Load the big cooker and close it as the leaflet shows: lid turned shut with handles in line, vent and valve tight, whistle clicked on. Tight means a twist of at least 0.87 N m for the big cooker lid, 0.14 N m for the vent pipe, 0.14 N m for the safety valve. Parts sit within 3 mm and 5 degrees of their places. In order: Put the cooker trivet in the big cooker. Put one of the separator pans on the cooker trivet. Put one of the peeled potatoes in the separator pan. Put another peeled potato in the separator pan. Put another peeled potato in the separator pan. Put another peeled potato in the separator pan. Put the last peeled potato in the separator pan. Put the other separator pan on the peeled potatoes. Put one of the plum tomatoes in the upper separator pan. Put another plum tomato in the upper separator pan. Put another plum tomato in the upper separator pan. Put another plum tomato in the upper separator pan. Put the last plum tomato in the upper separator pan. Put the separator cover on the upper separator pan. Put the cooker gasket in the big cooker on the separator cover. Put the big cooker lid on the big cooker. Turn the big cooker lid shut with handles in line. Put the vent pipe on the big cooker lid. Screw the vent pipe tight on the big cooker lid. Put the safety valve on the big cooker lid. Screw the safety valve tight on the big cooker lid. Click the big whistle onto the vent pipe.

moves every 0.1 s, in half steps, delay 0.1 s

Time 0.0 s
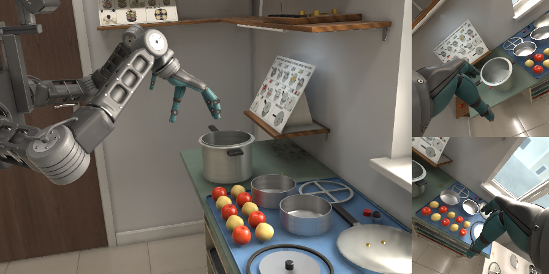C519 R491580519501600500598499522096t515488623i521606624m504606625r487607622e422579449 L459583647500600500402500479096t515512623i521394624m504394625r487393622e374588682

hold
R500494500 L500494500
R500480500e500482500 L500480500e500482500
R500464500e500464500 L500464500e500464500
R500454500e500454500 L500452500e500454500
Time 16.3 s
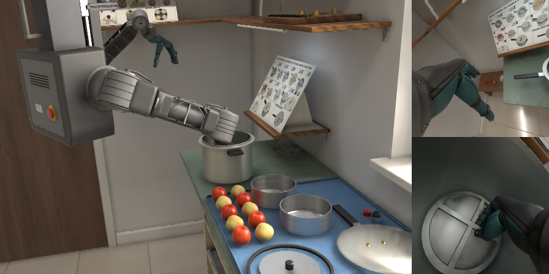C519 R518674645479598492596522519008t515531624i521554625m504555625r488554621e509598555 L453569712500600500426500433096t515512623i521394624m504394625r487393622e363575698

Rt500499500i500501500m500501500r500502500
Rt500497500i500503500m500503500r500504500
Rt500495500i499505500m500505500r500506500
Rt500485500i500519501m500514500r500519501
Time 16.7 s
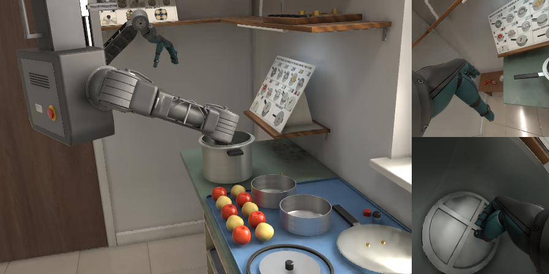C519 R518674645479597492596522518014t515528624i521557625m504558625r488558621e509598555 L454569712500600500426500433096t515512623i521394624m504394625r487393622e363575698

Rt500475500i500525501m500527500r500524501
Rt500470500i500535500m500531501r500530501
Rt500480500i500532499
Ri501529498m500518500r500515499
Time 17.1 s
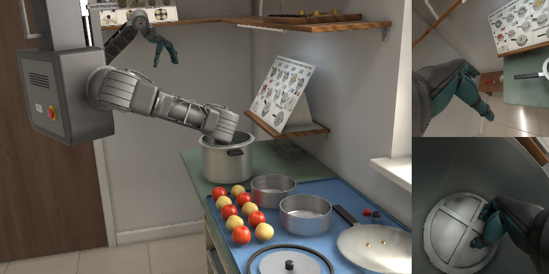C519 R518673645479598493596522519074t515498625i520585626m504589626r488590623e509598555 L454569712500600500426500433096t515512623i521394624m504394625r487393622e363575698

Ri501524496m500513499
Ri502520496m500510499
R500508496498500501500m500508499r500502500
R498484497500500496500i501503499
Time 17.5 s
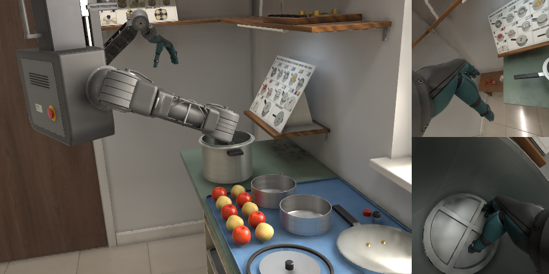C519 R518673645481598493596520519093t515496625i521611622m505596625r488597621e509598555 L454569712500600500426500433096t515512623i521394624m504394625r487393622e363575698

R497452495503500489500i500497501
R496418498507500480500i500490502m500499500e518478483
R496400498510500476500i499489503m500495501
R496394500508500482500i499491502m500494501
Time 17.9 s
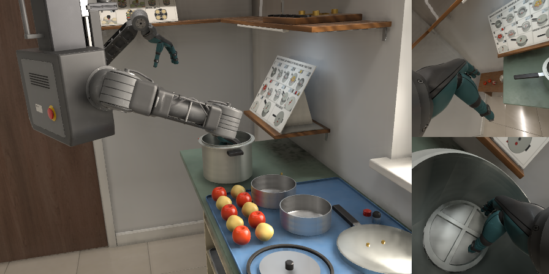C519 R518660645492600496598509519092t515496625i522604624m504602625r488598622e511595552 L454569711500600500426500433096t515512623i521394624m504394625r487393622e363575698

R497394499505500488500
R500400500503496494500i500498500
R500412500501492497500
R501438497500480500500
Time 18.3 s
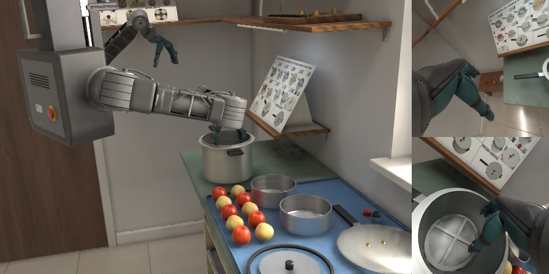C519 R518636644500600501598500522086t515496625i521597625m504597626r488598622e516584549 L454569711500600500426500433096t515512623i521394624m504394625r487393622e363575698

R501462497498470501500
R502476495498464501500
R502480495500464500500
R502484495501472502500
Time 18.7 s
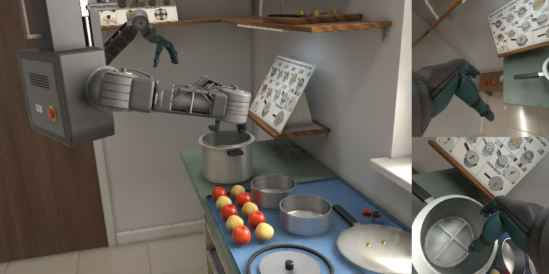C519 R518630643500600500589500545086t515496625i521597625m504597626r488598622e519580543 L454569712500600500426500433096t515512623i521394624m504394625r487393622e363575698

R501488497501480502500
hold
R500498500500496500500
hold
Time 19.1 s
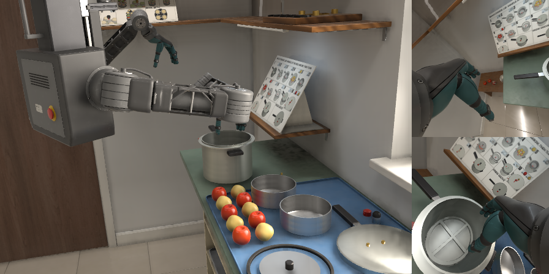C519 R518628643500600500584500554086t515496625i521597625m504597626r488598622e520579540 L454569712500600500426500433096t515512623i521394624m504394625r487393622e363575698

hold
R500500500
R500492500e498498501 L500492500e500492500
R500478500e498484501 L500478500e500478500
R501464502e500468500 L500464500e500464500
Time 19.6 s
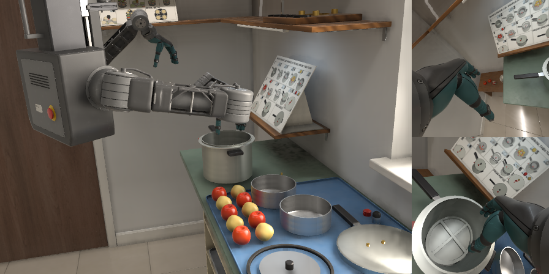C519 R518627643500600500584500554086t515496625i521597625m504597626r488598622e520578540 L453568711499600500426500433096t515512623i521394624m504394625r487393622e363572698

R501452502e500458500 L500452500e503458501
R500448500e500456500 L500450500e504454500
R500452500e500454500 L500452500e503454501
R500460500e500458500 L500458500e500456500
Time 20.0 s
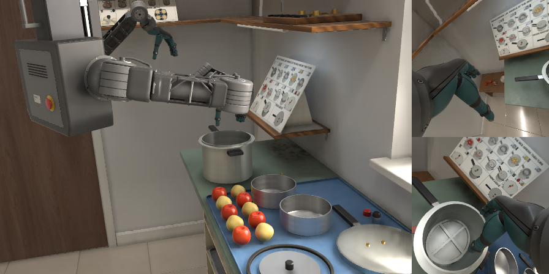C519 R518616643500600500584500554086t515496625i521597625m504597626r488598622e520568540 L453558711499600500426500432096t515512623i521394624m504394625r487393622e363563698

R500460500e500458500 L500458500e500458500
R500460500e500458500 L500460500e500458500
R500458500e500458500 L500458500e500458500
R500458500e500458500 L500460500e500458500
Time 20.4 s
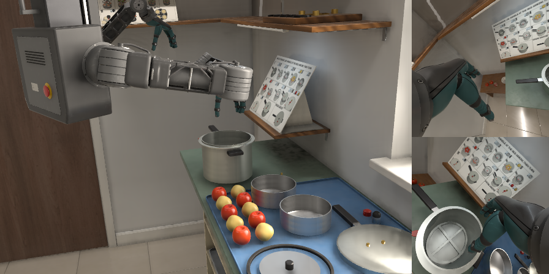C519 R518607643500600500584500554086t515496625i521597625m504597626r488598622e520559540 L453549712499600500426500432096t515512623i521394624m504394625r487393622e363554698

R500460500e500460500 L500460500e500460500
R500470500e500464500 L500470500e496464500
R500484500e500476500 L500482500e495476498
L500496500
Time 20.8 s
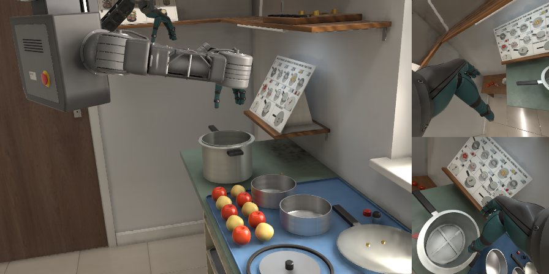C519 R518600643500600500584500554086t515496625i521597625m504597626r488598622e520552540 L454541712500600500426500433096t515512623i521394624m504394625r487393622e363546698

hold
hold
hold
hold
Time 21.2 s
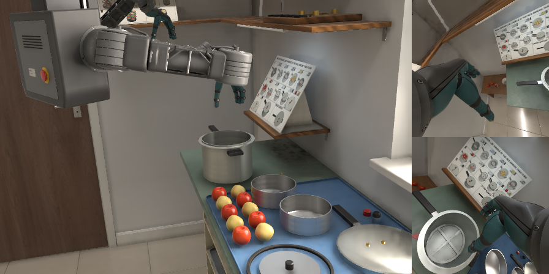C519 R518600643500600500584500554086t515496625i521597625m504597626r488598622e519552540 L454541711500600500426500433096t515512623i521394624m504394625r487393622e363547698

hold
R494502501503502505500
R486508503507504512500
R477514508509506520500
R467516512513508527500e498508497
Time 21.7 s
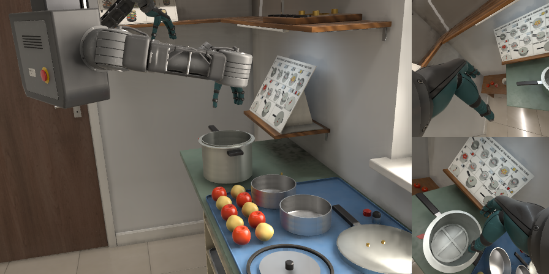C519 R515601644491600504586505551086t515496625i521597625m504597626r488598622e519553539 L454541711500600500426500433096t515512623i521394624m504394625r487393622e363546698

R458516515516512537500e498510492
R450516517519516546500e497516490
R443514521523520553500e495524487
R439506523524526562500e495528482
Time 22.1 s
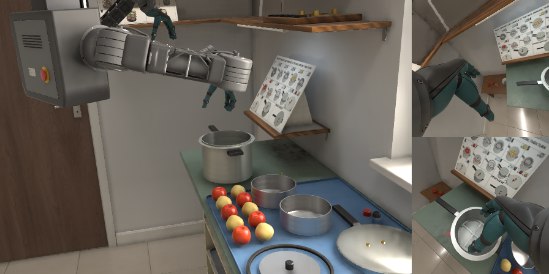C519 R503605649461590521586527544086t515496625i521597625m504597626r488598622e519557537 L454541711500600500426500433096t515512623i521394624m504394625r487393622e362546698

R439496526524532571500e494528481
R440486527524538578500e493530479
R445474529523542586500e491532475
R458460528523548593500e489534472
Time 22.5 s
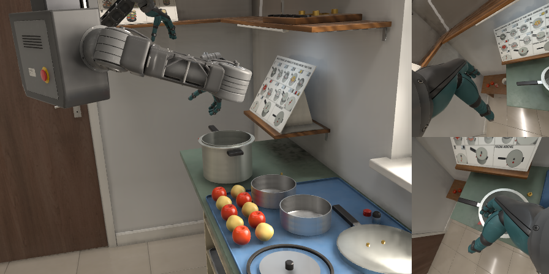C519 R489600656429550549568566531086t515496625i521597625m504597626r488598622e517563533 L454541711500600500426500433096t515512623i521394624m504394625r487393622e363546698

R477450529520554601500e488534470
R499442526517558607500e487534468
R523440521514560614500e484534468
R550442515511562620500e482534464
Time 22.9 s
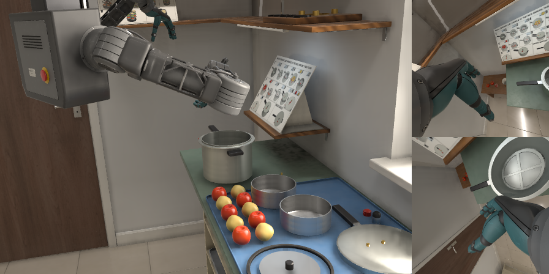C519 R488586663443487581511597524086t515496625i521597625m504597626r488598622e514570526 L453541711500600500426500433096t515512623i521394624m504394625r487393622e363546698

R579454506509564626500e481532462
R602468493508564629500e480532461
R620488480508566631500e477530460
R634512465509566633500e477528460
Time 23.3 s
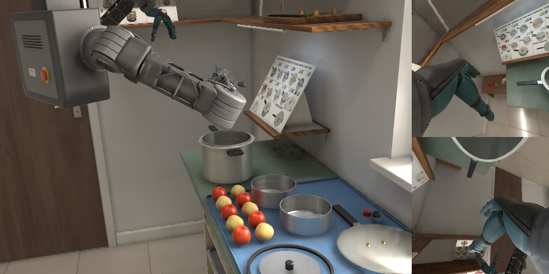C519 R512577662517460590440568542086t515496625i521597625m504597626r488598622e510577518 L454541711500600500426500433096t515512623i521394624m504394625r487393622e362546698

R639538449511566634500
R636564432513568633500
R626584417516568629500
R612600405517570624500
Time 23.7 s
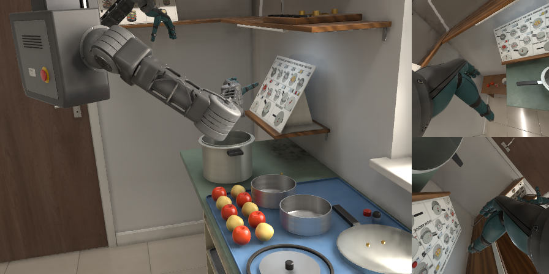C519 R544591647579505562439494579086t515496625i521597625m504597626r488598622e505582510 L454541711500600500426500433096t515512623i521394624m504394625r487393622e362546698

R592612395517572619500e477512460
R572614388517574612500e481506462
R553610387517576603500e481506467
R535600391515574591500e484506472
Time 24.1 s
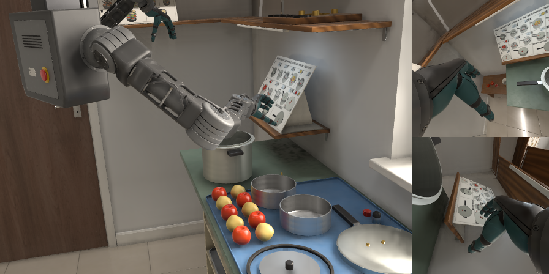C519 R560618622570567523511458590086t515496625i521597625m504597626r488598622e500584502 L454541711500600500426500433096t515512623i521394624m504394625r487393622e362546698

R520582401512572578500e488502479
R508564413510566566500e491502484
R497548426506560556500e494500490
R490538434503554549500e498500492
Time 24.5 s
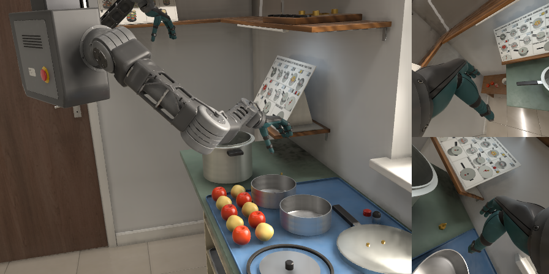C519 R562633603537593505565470569086t515496625i521597625m504597626r488598622e498584498 L454541711500600500426500433096t515512623i521394624m504394625r487393622e362546698

R486528443501550543500e500498496
R483526450500544537500e498500497
R481520458499538531500e498500497
R480516465499532526500e499500498
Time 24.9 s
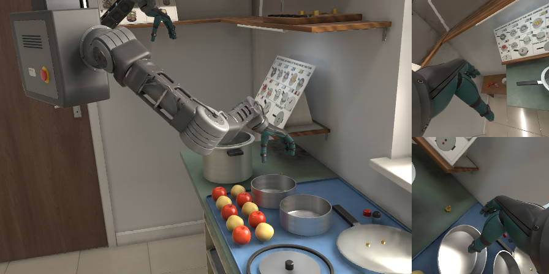C519 R556641590505600499593496537086t515496625i521597625m504597626r488598622e497584496 L454541711500600500426500433096t515512623i521394624m504394625r487393622e362546698

R484510472498526522500e501498497
R487508477498520517500
R488506484498514513500
R492504491
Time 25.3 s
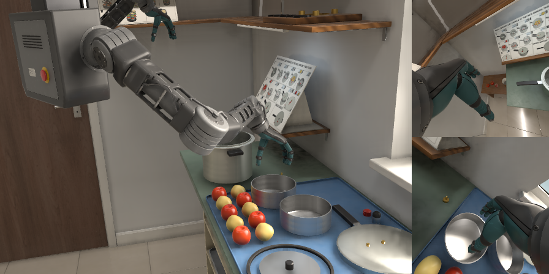C519 R553643585492600498597508523086t515496625i521597625m504597626r488598622e497584496 L454541711500600500426500433096t515512623i521394624m504394625r487393622e362546698

R498500497499502503500
hold
hold
hold
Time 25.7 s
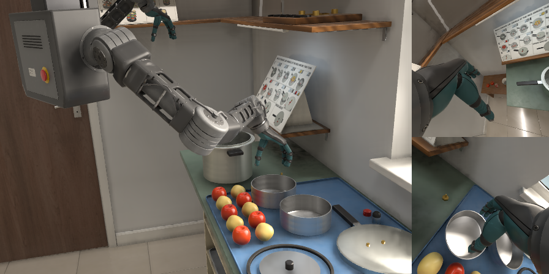C519 R553643584490599498597511521086t515496625i521597625m504597626r488598622e497584495 L454541711500600500426500433096t515512623i521394624m504394625r487393622e363546698

R498526501
R498550501
R497556499
R499546498
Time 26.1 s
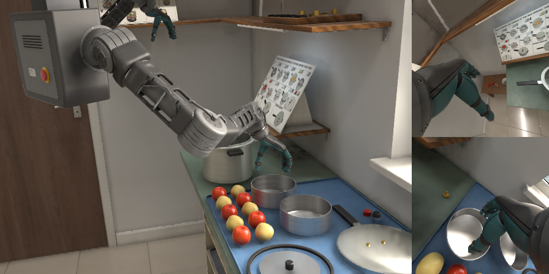C519 R552651585489599498597511521086t515496625i521597625m504597626r488598622e495587497 L453541711499600500426500433096t515512623i521394624m504394625r487393622e363546698

R499526498
hold
hold
hold
R504516502i500499500r500499500
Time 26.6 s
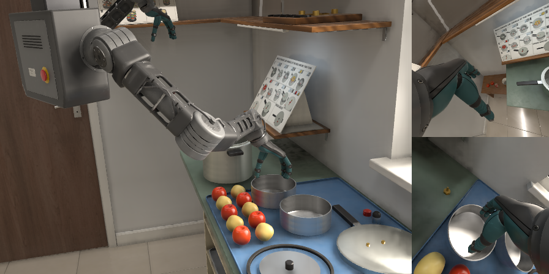C519 R552654584490599498597511521086t515496625i521597625m504597626r488598622e495588497 L454541711500600500426500433096t515512623i521394624m504394625r487393622e363546698

R506534503t500505501i500496501m500499500
R501548502t501500500i500499500m500501500
R497554499499502498500t500505501i500497501m500499500
R492548498t500510501i500495501m500497500
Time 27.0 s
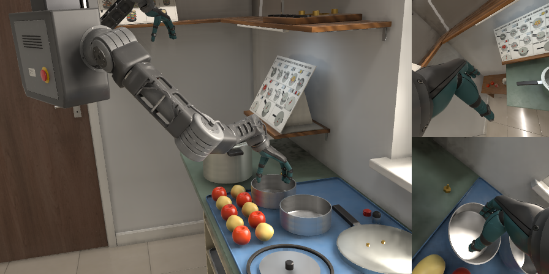C519 R553662585490599498597511521083t515498625i521595626m504597626r488597622e493591501 L454541711500600500426500433096t515512623i521394624m504394625r487393622e363546698

R493534499500500500500t500514501i500492501m500495500
R496518498
Rt500490499i500506499m500502500
R500500500
